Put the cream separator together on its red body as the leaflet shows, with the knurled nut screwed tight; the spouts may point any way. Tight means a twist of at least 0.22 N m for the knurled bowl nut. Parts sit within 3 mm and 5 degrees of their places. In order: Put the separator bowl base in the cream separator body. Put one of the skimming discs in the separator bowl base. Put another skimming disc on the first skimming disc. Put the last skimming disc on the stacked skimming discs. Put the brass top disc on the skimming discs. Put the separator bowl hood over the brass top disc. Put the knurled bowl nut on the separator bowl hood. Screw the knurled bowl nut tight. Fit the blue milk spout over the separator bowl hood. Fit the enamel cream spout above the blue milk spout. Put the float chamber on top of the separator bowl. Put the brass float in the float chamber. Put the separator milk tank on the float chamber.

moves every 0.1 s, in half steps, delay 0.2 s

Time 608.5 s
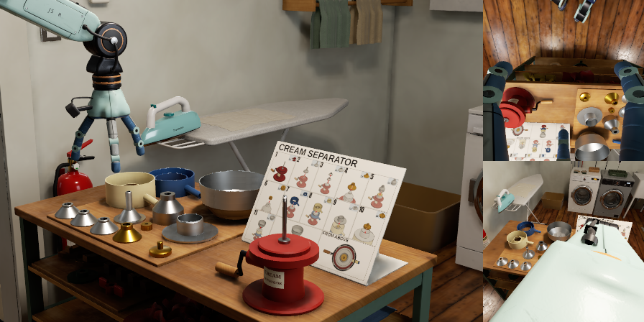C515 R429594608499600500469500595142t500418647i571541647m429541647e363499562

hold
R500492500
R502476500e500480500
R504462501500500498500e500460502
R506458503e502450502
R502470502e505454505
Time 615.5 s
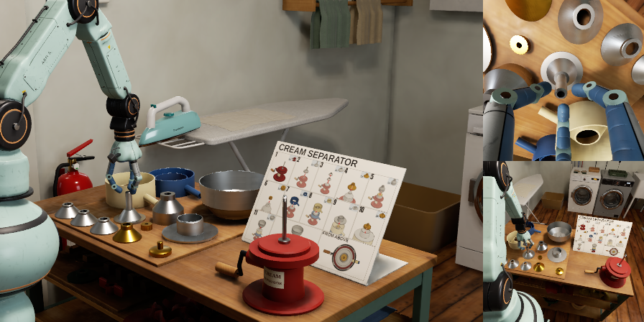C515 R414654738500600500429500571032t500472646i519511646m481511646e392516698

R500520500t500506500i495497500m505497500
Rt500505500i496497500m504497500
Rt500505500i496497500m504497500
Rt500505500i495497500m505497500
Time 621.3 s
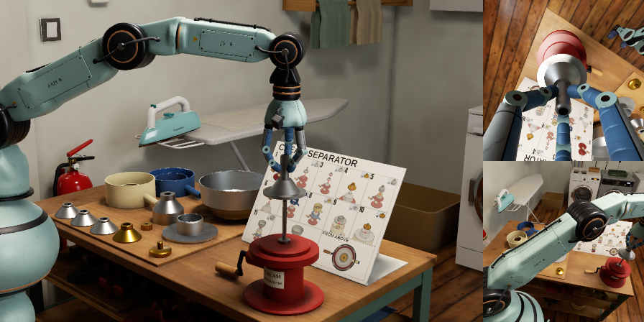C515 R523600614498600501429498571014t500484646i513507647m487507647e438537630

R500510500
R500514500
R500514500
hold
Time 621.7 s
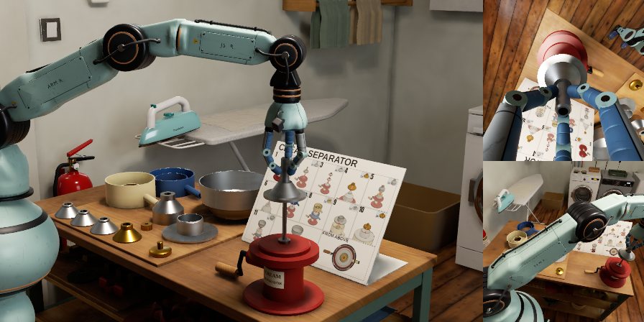C515 R523602614498600501429498571014t500484646i513507647m487507647e439537630

hold
R498498500
hold
hold
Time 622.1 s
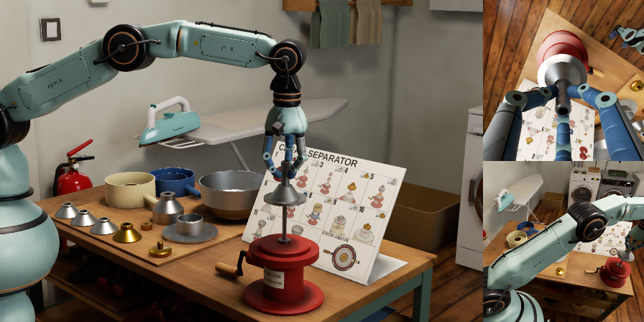C515 R523603614498600501429498571014t500484646i513507647m487507647e439537630

R500520500502500500500
R500542502
R500558500
R500564500
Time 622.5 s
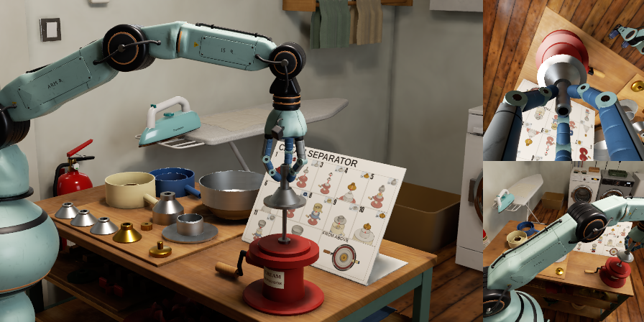C515 R523607614498600502429498571014t500484646i513507647m487507647e439538630

R500566500
R500562502
R500548502
R500532500500500500500
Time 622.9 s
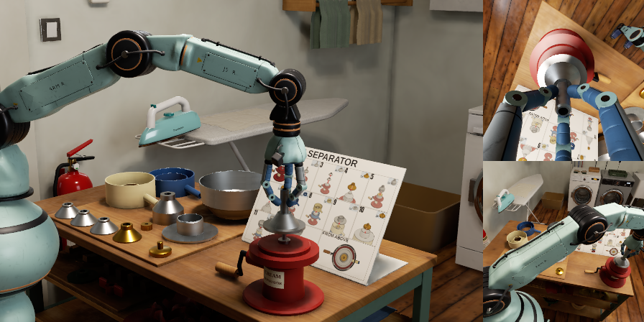C515 R523621614498600502429497571014t500484646i513507647m487507647e441541630

R498514500m512491493
hold
R498502500
hold
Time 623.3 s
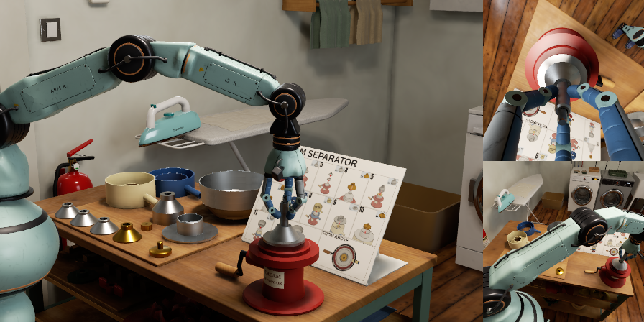C515 R523627615498600502429497570014t500483646i513507647m487507647e442543630

R500502500t500508497i490496496m510494495
Rt500503499i497499499m503498499
Rt500499500i501501500m499501500
Rt500497500i503502500m497501500
Rt500495500i504502500m496502500
Rt500482499i516509499m484510499
Rt500482500i517510500m483511500
Rt500487500
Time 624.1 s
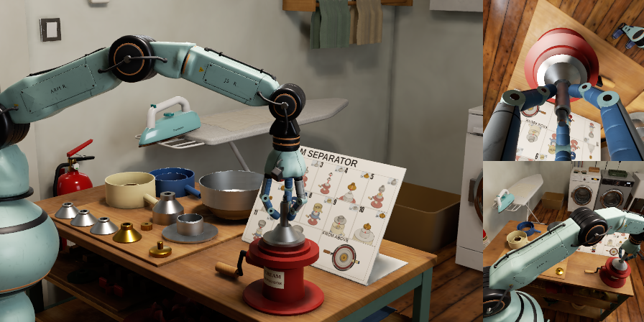C515 R523627614498600502429497571021t500480646i515508647m484508647e442543630

hold
Rm498501500
hold
hold
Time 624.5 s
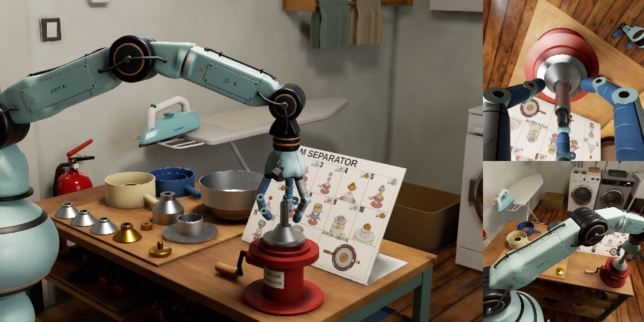C515 R523627615498600502429497571057t500463646i531518647m468518647e442543630

R500496500
R500476500
R500452500
R500426500
R495408503
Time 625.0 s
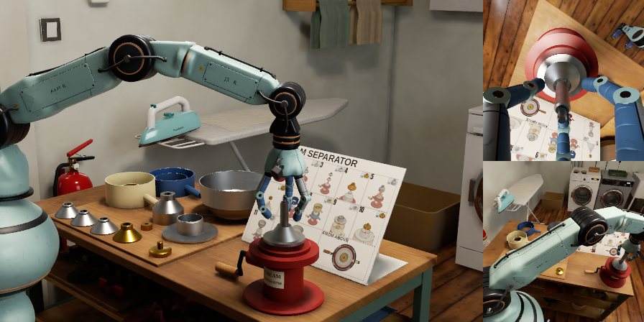C515 R523625615498600502429497570058t500463647i532518647m468518647e441543630

R473420520500502502500
R450444539500504500500
R433476557500506500500
R421502565500506500500
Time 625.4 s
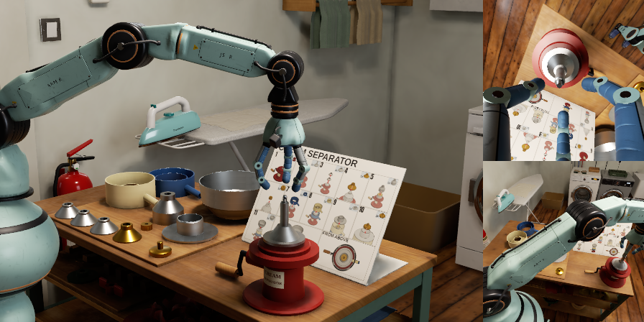C515 R521608616498600502430497571058t500463646i532518647m468518647e437534631

R419520565500506502500
R421528565500506502500
R424532563500506500500
R422532563500506500500
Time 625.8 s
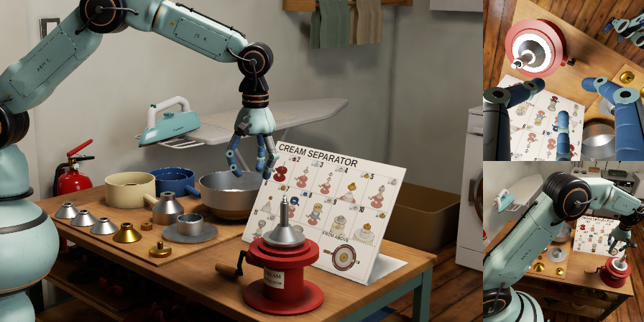C515 R504607630499600501433498574058t500463646i532518647m468518647e424516639

R422534563500506502500
R424536563502506502500
R424534563502506500500
R424534563500506500500
